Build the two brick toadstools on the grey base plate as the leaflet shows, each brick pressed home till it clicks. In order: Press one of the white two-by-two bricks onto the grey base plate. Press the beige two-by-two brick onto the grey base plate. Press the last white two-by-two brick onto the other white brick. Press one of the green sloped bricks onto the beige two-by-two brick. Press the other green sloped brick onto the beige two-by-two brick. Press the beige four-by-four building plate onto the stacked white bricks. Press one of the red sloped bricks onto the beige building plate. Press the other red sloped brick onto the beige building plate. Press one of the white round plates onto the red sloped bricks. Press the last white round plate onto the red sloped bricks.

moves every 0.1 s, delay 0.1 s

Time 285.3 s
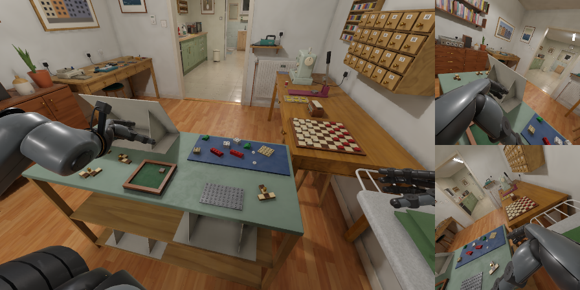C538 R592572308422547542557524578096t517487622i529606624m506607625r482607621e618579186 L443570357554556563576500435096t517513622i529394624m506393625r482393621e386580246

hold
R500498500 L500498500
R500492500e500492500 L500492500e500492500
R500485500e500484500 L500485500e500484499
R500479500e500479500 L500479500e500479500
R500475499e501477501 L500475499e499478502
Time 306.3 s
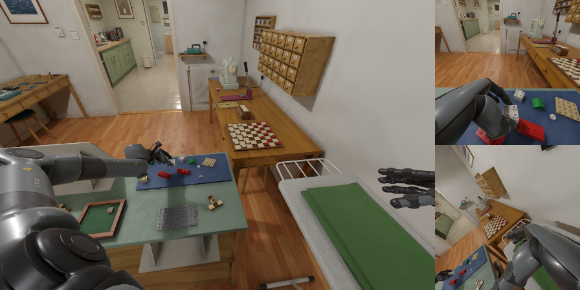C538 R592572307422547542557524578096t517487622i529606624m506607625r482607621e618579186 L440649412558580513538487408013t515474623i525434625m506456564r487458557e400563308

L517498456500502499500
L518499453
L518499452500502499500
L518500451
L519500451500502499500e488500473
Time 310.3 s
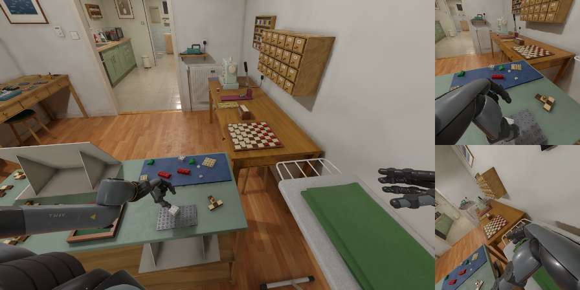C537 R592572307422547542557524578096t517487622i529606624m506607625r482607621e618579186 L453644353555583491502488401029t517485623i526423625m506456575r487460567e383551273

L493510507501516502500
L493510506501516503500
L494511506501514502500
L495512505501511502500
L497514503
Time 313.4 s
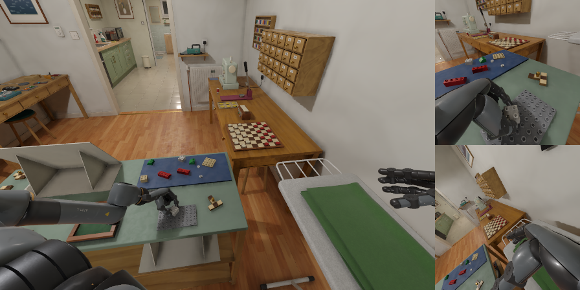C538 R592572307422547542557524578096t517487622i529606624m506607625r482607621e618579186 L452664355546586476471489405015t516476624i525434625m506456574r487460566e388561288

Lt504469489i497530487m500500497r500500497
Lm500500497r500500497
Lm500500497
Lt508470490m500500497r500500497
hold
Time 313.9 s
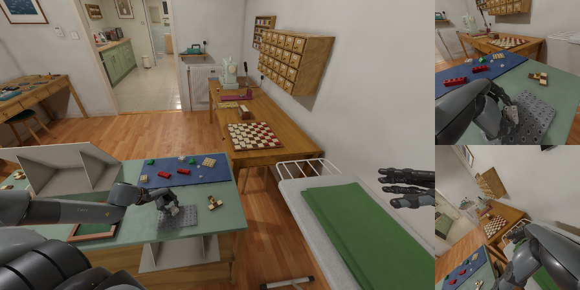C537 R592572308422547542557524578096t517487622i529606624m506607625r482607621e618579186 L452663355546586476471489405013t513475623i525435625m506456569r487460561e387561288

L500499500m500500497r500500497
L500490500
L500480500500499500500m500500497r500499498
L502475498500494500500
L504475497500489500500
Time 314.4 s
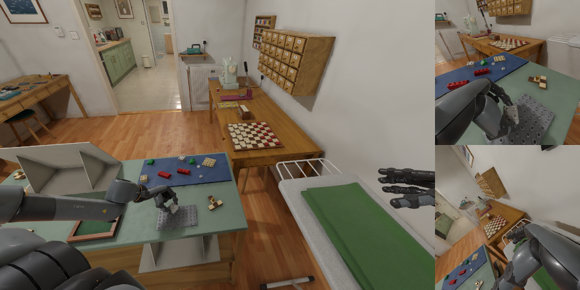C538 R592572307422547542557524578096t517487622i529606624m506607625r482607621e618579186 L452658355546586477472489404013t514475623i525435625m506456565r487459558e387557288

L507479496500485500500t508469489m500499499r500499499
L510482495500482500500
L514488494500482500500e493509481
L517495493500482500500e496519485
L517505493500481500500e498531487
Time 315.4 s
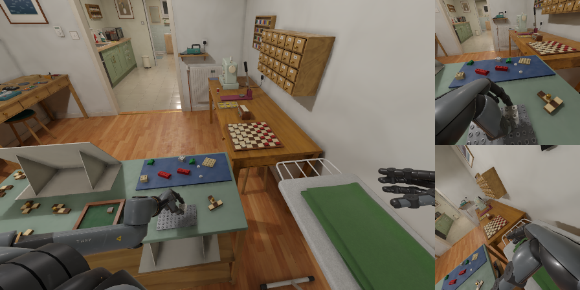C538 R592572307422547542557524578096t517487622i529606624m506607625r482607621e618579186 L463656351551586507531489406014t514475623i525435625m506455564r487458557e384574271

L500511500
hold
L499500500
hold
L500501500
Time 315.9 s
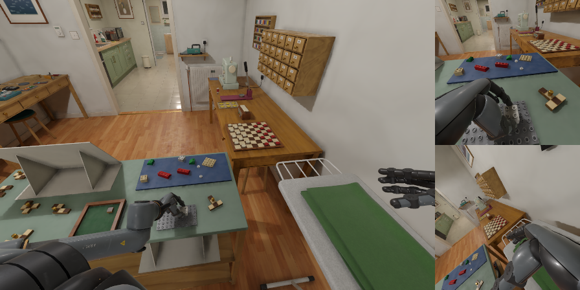C538 R592572307422547542557524578096t517487622i529606624m506607625r482607621e618579186 L463660351551586507532489406014t516475623i525435625m506455564r486457557e385579269

L500505500499497499500
L501509499499495499500
L501509499499496499500
L500508499
L499504499500499500500
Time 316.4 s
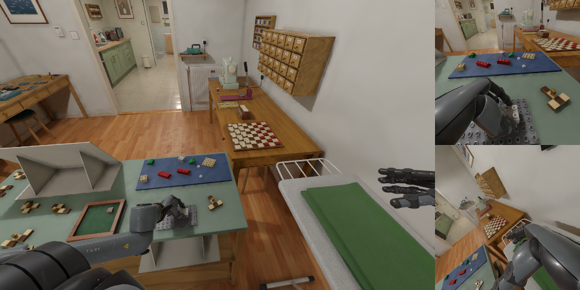C538 R592572307422547542557524578096t517487622i529606624m506607625r482607621e618579186 L464663350552585509536487408014t516475623i525435625m506455564r486457557e387583268

L499501499
hold
L501500499
L502500499e500499503
L503501501
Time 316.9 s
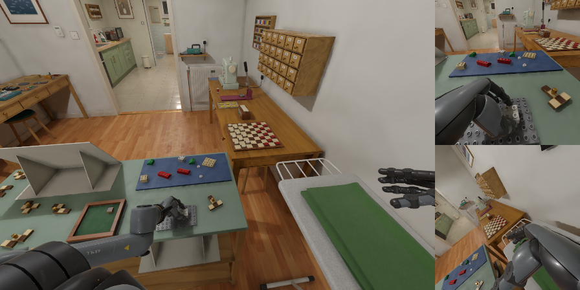C538 R592572307422547542557524578096t517487622i529606624m506607625r482607621e618579186 L464664350551585509537488408014t516475623i525435625m506455564r486457557e387584267

L501501503
L498501503
L497500501
L497501499
L499502498
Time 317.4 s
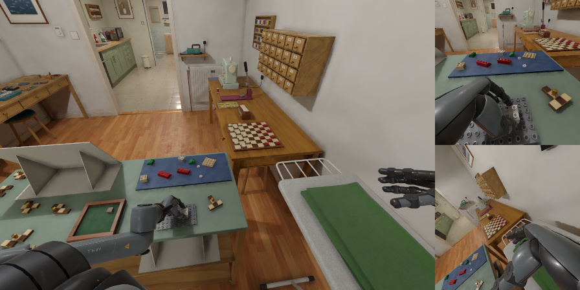C538 R592572307422547542557524578096t517487622i529606624m506607625r482607621e618579186 L463664351551585509537488408014t517475623i525435625m506455564r486457557e387584268

L501503498
L501507498
L500511498
L500513498
L500512498
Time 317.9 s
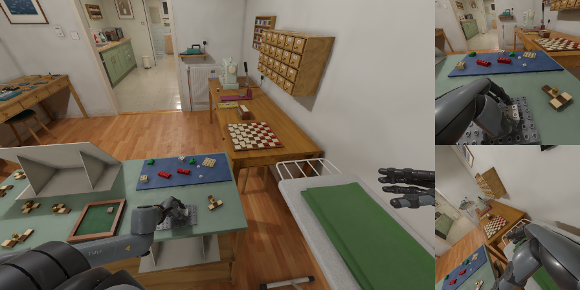C537 R592571308422547542557524578096t517487622i529606624m506607625r482607621e618579186 L463665351552585510537488408014t517475623i525435625m506455564r486457557e388585268

Lt503470489
L501512499
L499512498
L498511497
L499507498
L500503499
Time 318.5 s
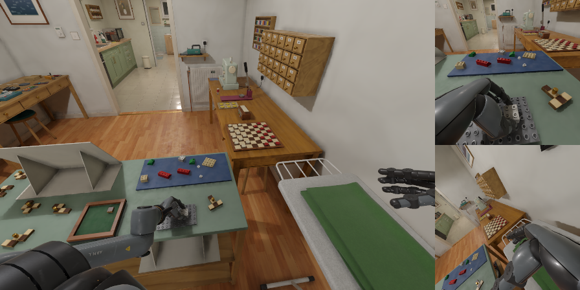C537 R592572308422547542557524578096t517487622i529606624m506607625r482607621e618579187 L463665351552585510537489408014t516475623i525435625m506455564r486457557e388586267

L500503499
L500503499499500500500
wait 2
L500503499t503477493i498523491
L500502499t501492499i499508498
L500501499t500501500i500499500
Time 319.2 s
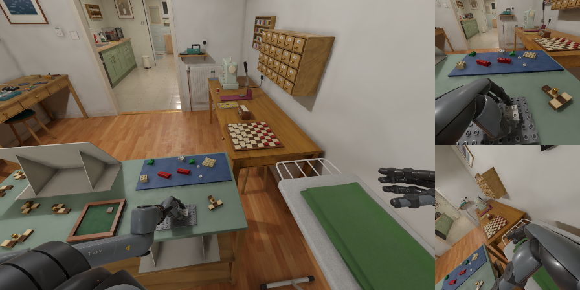C537 R592571308422547542557524578096t517487622i529606624m506607625r482607621e618579186 L463665351552585510537488408014t515475623i525435625m506455564r486457557e387585267

Lt500501500i500499500
L500500499t500501500i500498500
L500498500t500502500i500498500
L497489500t500505500i500495500m500500502r500501501e496488503
L493480500t501503500i500497500m500501504r500501504e492477503
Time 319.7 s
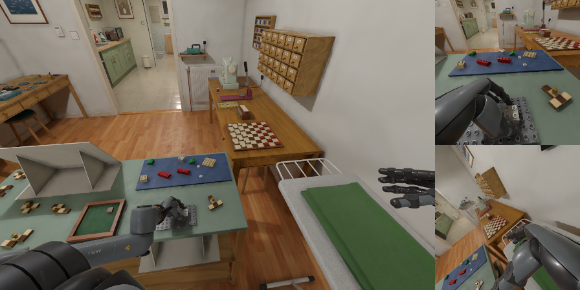C538 R592571307422547542557524578096t517487622i529606624m506607625r482607621e618579186 L463664350552585509537487408019t515478623i525431625m506455564r486457557e387585267

L484473504t501507500i501492500m500500506r500501505
L476469510t501505500m500500506r500501505
L468473518500499499500m500500506r500501505
L462481525501499499500m500501505r500501504e495469502
L458489529501499499500r500501504e498474507
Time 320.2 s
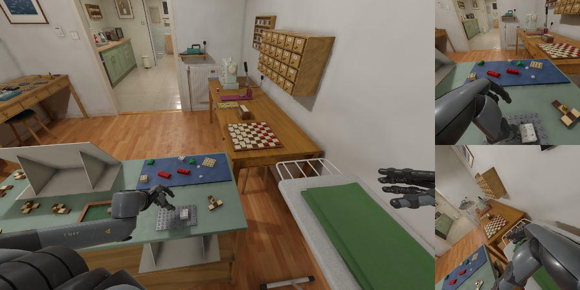C537 R592572308422547542557524578096t517487622i529606624m506607625r482607621e618579186 L451650356552585510538487408030t516485623i526423625m506456572r487459564e382568268

L457493531
L457494531501499499500m500500501
L458495531501499499500
L457495531501499499500
L457496530
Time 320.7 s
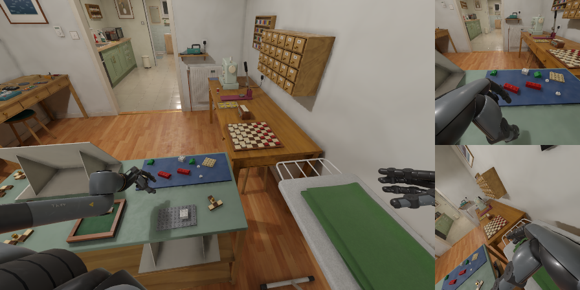C537 R592572307422547542557524578096t517487622i529606624m506607625r482607621e618579186 L428646373554583511538487409030t516485623i526422625m506456575r487460567e382556273

L458497530500498499500
L459497531
L462499529501499500500
L467501526501499500500
L472506524e508513520
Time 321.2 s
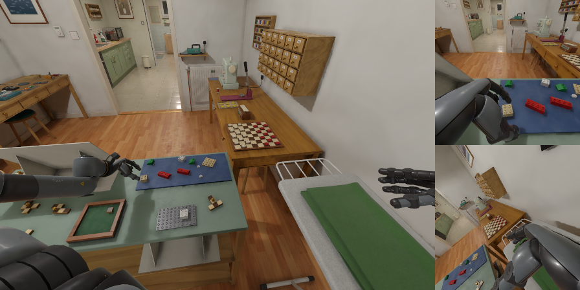C538 R592572307422547542557524578096t517487622i529606624m506607625r482607621e618579186 L406644389555582513540487409030t516486623i526422625m506456575r487460567e387550287

L481516522501499500500
L492525516
L502524510
L506517504
L504508500
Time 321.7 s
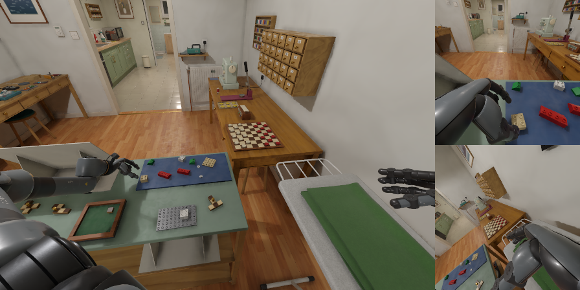C538 R592572307422547542557524578096t517487622i529606624m506607625r482607621e618579185 L400654398556582514540488409030t516486623i526422625m506456575r487460567e391562295

L502502499
hold
hold
L505510500
L510519501500499500500
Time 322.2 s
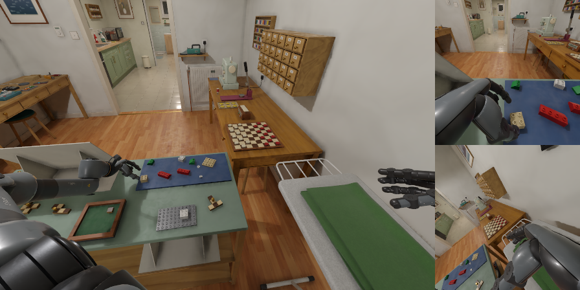C538 R592572307422547542557524578096t517487622i529606624m506607625r482607621e618579186 L400655398555582514541488409030t516486623i526422625m506456575r487460567e392564296

L510521501
L507517502
L504511500
L501503500500500500500
hold
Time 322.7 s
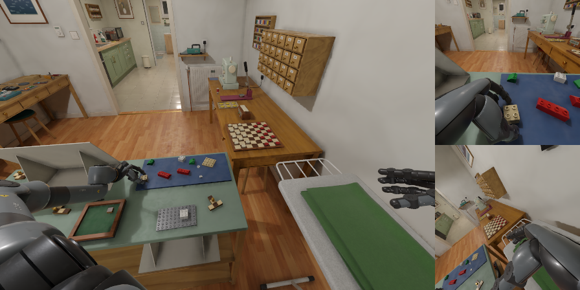C538 R592572307422547542557524578096t517487622i529606624m506607625r482607621e618579186 L404664399555582514541488410030t516486623i526422625m506456575r487460567e393571296

Lt501497501i500503500
Lt501495501i500505500
Li499505500
Lt500495500i499505500
Lt500495500i500505500
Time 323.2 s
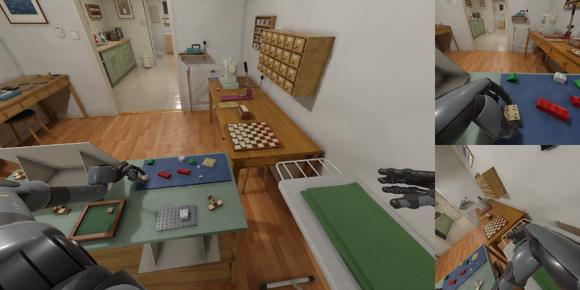C538 R592572307422547542557524578096t517487622i529606624m506607625r482607621e618579186 L404664399556582514541488410023t517481624i526427625m506456575r487460567e393571297

Lt500495500i500506500
Lt500495500i500506500
Lt500494500i500506500
Lt500493498i499507498r500500499
Lt502481495i499517494m500500497r500500497
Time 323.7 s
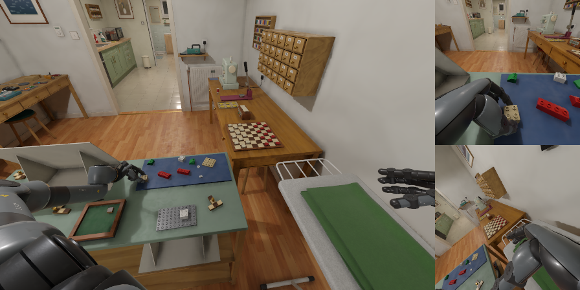C538 R592572307422547542557524578096t517487622i529606624m506607625r482607621e618579186 L404664399556582514541488410016t517477624i525433626m506456575r487460567e393571297

Lt503471490i498527488
Lt504469489i497529487m500500497r500500497
Lt505468489i497530487m500500497r500500497
Lm500500497r500500497
L500501500m500500497r500500497
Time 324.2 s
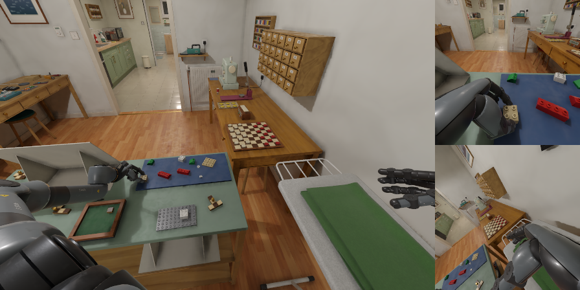C537 R592572308422547542557524578096t517487622i529606624m506607625r482607621e618579186 L404663399556582514541488410013t514474623i525434625m506456571r487460562e393571297

Lt508469489m500500497r500500497
hold
L500499500m500500497r500499497
L500490500
L501479498t508469489m500500497
L507471489r500499499
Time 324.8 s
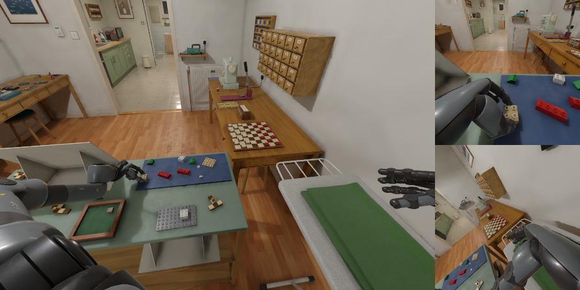C538 R592572307422547542557524578096t517487622i529606624m506607625r482607621e618579186 L404661398555582514541488410013t514474623i525434625m506456566r487459557e393570296

L515469480500501500500
L523476471500502500500
L529486466
L531493462500502500500
L533496460t509469489m500499499r500499500
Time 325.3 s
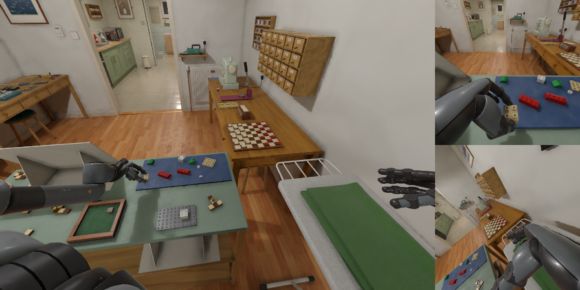C537 R592572308422547542557524578096t517487622i529606624m506607625r482607621e618579186 L416649385555582513540488409013t514474623i525434625m506456564r487458557e386557285

L534498458500502499500
L535498458500503499500
L534501458500503500500e495507470
L534504458e497510472
L530512463500502500500
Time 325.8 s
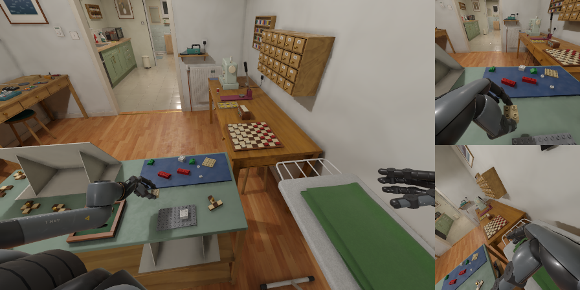C537 R592572308422547542557524578096t517487622i529606624m506607625r482607621e618579186 L434649362555583512537488408013t516474624i525434625m506455563r486457557e381560267

L523522472
L515526483
L507523493
L502515498
L500506500
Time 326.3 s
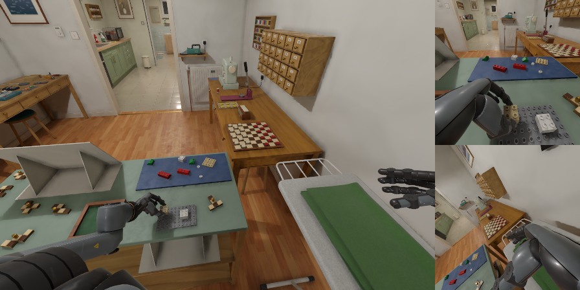C538 R592572307422547542557524578096t517487622i529606624m506607625r482607621e618579186 L443660351555583511535488407013t516474624i525434625m506455563r486457557e383573257

hold
hold
L500501500
L499504500499499499500
L499508500498498498500
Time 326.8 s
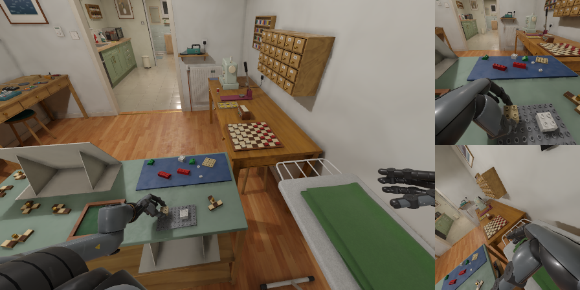C538 R592572307422547542557524578096t517487622i529606624m506607625r482607621e618579186 L443661351556583510535488407013t516474624i525434625m506455563r486457557e383574257

L500509500
L500507500499499499500t509469488i498530486
L499504500
L498501500
L499500498
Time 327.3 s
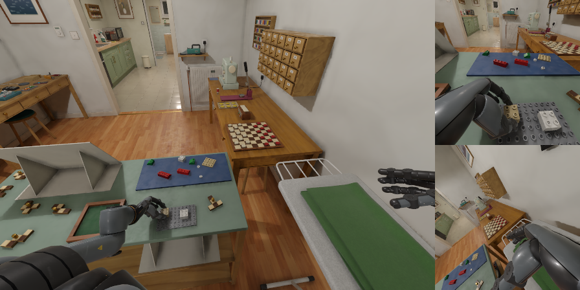C538 R592572307422547542557524578096t517487622i529606624m506607625r482607621e618579186 L443664351557581510537485408014t518475624i525434625m506455563r486457557e384577257

L501500498
L502500500
L503500502
L501500503
L498500503t505469488
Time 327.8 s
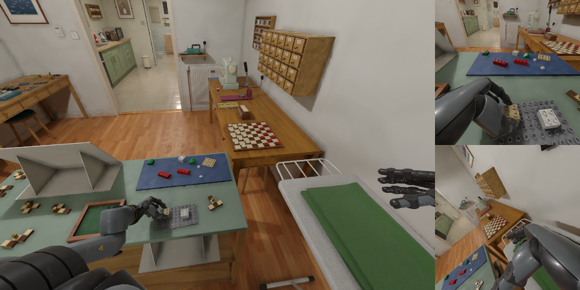C538 R592572307422547542557524578096t517487622i529606624m506607625r482607621e618579186 L443664351557582510537485408014t518475624i525434625m506455563r486457557e384577257

L497500501
L497501499
L499502498
L501503498
L501507498
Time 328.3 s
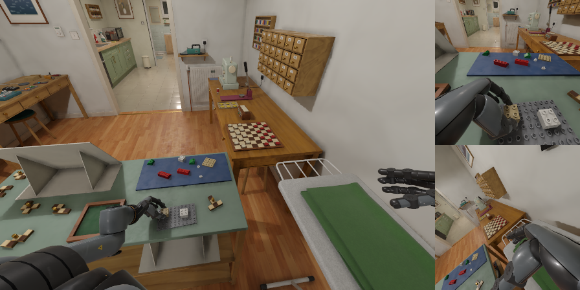C537 R592572308422547542557524578096t517487622i529606624m506607625r482607621e618579186 L443665351557581510537485408014t518474623i525434625m506455563r486457557e384577257

L500511498
L500512498
L500511498e501504503
L501511498t503468489i498529488e500502504
Le501503503
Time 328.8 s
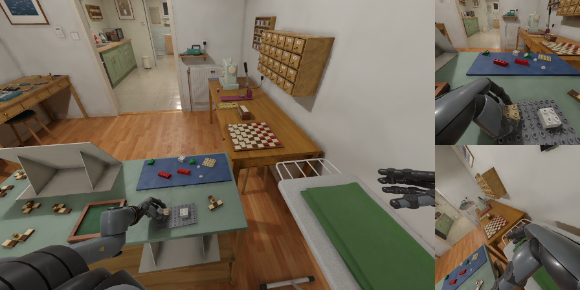C537 R592572308422547542557524578096t517487622i529606624m506607625r482607621e618579187 L443666352558581511537486408014t518475623i525435624m506455563r486457557e384579258

L499511498
L498510497
L498506498
L500503499
L500502499
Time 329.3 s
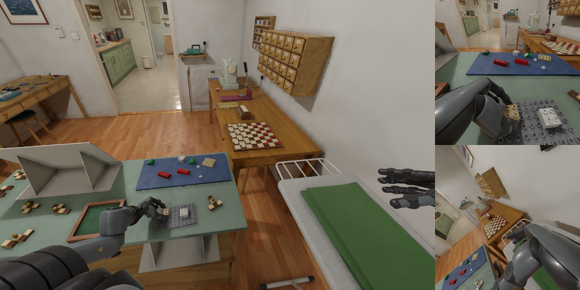C537 R592572308422547542557524578096t517487622i529606624m506607625r482607621e618579186 L442665351558581511537486408014t517475623i525434625m506455563r486457557e384578258

hold
hold
hold
Lt502484496i499516495
L500502499t500501500i500501500
L500501499i500499500
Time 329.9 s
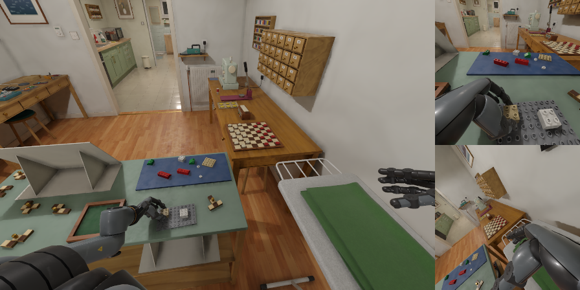C537 R592572308422547542557524578096t517487622i529606624m506607625r482607621e618579186 L443665351557581510537486408014t516475623i525434625m506455563r486457557e384577258

Lt500501500i500498500
L501500499t500501500i500498500
L500497500t500502500i500498500
L497489500t501508500i501492500m500501504r500501504
L494480501t500502500i500497500m500501506r500501505
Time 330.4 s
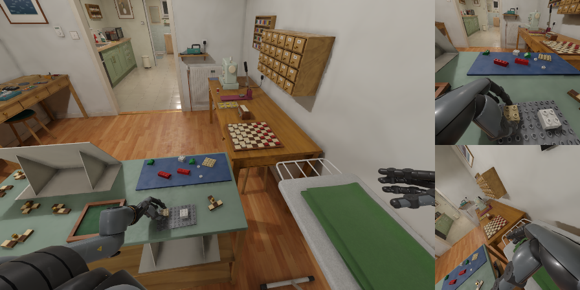C538 R592572307422547542557524578096t517487622i529606624m506607625r482607621e618579186 L443664351557581510537485408019t516478623i526431625m506455563r486457557e384577258

L492472509500495500500t501506500i501493500m500502507r500502506
L492468519500490500500t500503500m500500506r500501505
L496473533500486500500m500500505r500501504
L500481544500484500500m500499504r500501503
L502488550500483500500e506510536
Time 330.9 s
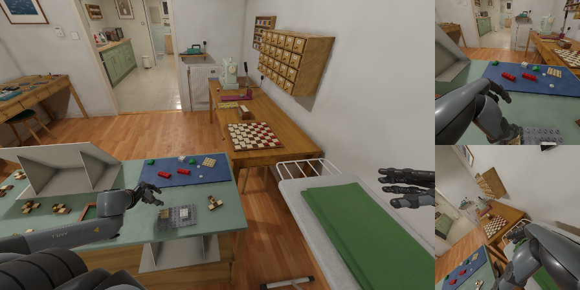C537 R592572308422547542557524578096t517487622i529606624m506607625r482607621e618579186 L439650362555581519551485415029t517485624i526423625m506456573r487459565e382567262

L503493551501483500500r500500501e510514540
L504494552501483500500m500500501r500500501
L504494551501482500500
L504495551501482501500
L505495551500483501500e526526538
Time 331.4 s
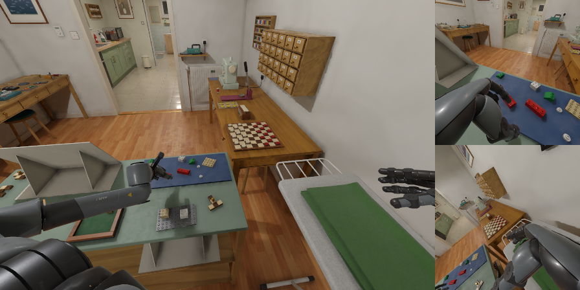C538 R592571307422547542557524578096t517487622i529606624m506607625r482607621e618579186 L441646391546580537576486437029t517485623i526422625m506456575r487460567e388576283

L505495551500483500500e531526539
L505497551501483500500e537527538
L507501551501483501500e544526539
L508506550501483501500e551522539
L508515542501484501500e552519534
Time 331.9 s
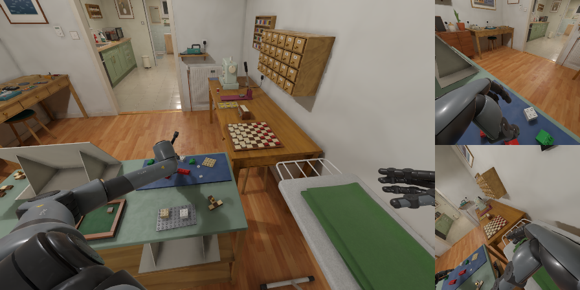C538 R592572307422547542557524578096t517487622i529606624m506607625r482607621e618579186 L443644419532580551592486464029t517485623i526422625m506456575r487460567e407590304

L508522531501487501500
L506523519
L504518510501498500500
L501511503
hold
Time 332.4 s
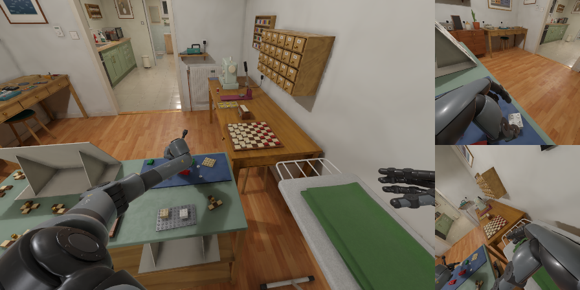C538 R592572307422547542557524578096t517487622i529606624m506607625r482607621e618579186 L445653432523580556597487478029t517485623i526422625m506456575r487460567e428597316

hold
hold
hold
hold
L502511503
L504522507500499500500
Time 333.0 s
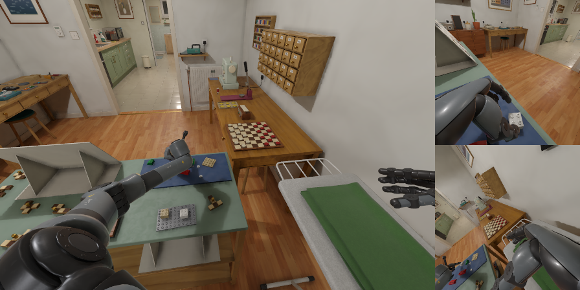C538 R592572307422547542557524578096t517487622i529606624m506607625r482607621e618579186 L446654432523580556597487478029t517485624i526422625m506456575r487460567e429597316

L505523508
L504518506
L501510503
hold
hold
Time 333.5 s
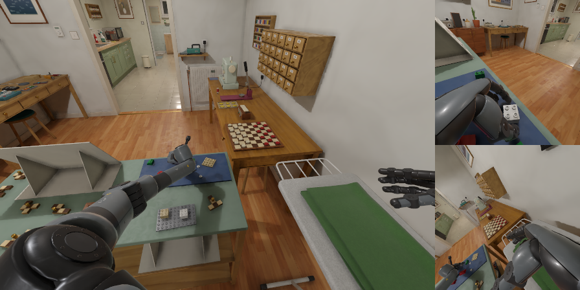C538 R592572307422547542557524578096t517487622i529606624m506607625r482607621e618579186 L447664435523580556597487479029t517485624i526422625m506456575r487460567e439599319

Lt501497500i500503500
Lt500495500i499505500
hold
Lt500496500i500505500
Lt500496500i499505500
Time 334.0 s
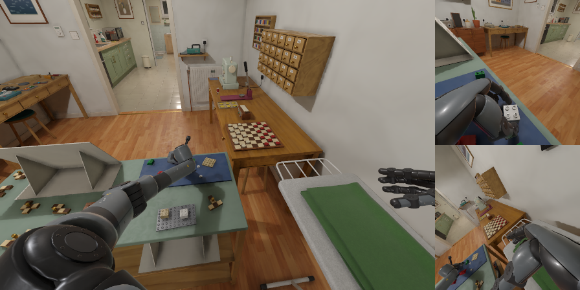C538 R592572307422547542557524578096t517487622i529606624m506607625r482607621e618579186 L447664435523580556597487479023t517481624i526427625m506456575r487460567e439599319

Lt500496500i499505500
Lt500496500i500505500
Lt500496500i499505500
Lt500499500i500502500
Lt501489497i499512496m500500498r500500499
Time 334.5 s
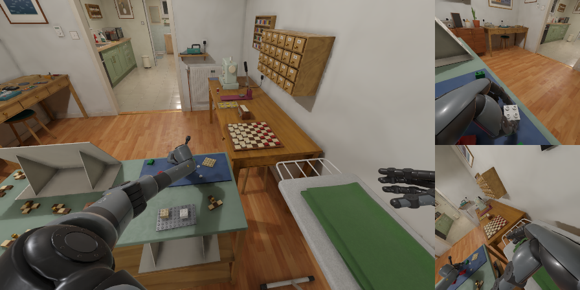C538 R592572307422547542557524578096t517487622i529606624m506607625r482607621e618579186 L447664435523580556597487479016t517477624i525433625m506456575r487460567e439599319

Lt502477493i498522491m500500497r500500497
Lt504469489i498529487
Lm500500497r500500497
Lt506470490i498528488m500500497r500500497
Lm500500497r500500497
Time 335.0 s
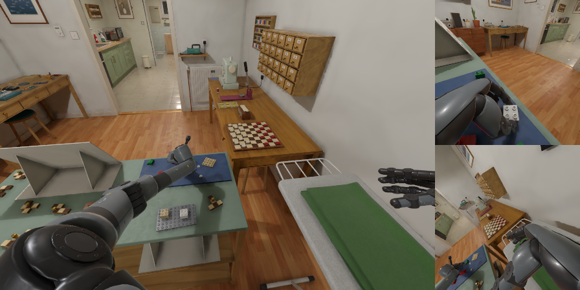C538 R592572307422547542557524578096t517487622i529606624m506607625r482607621e618579186 L447664435523580556597487479013t514475623i525435624m506456571r487460563e439599319

Lm500500497r500500497
hold
Lm500500497r500499497
hold
L500501500t507470490m500500497r500499498
hold
Lm500499498r500499499
L500502501
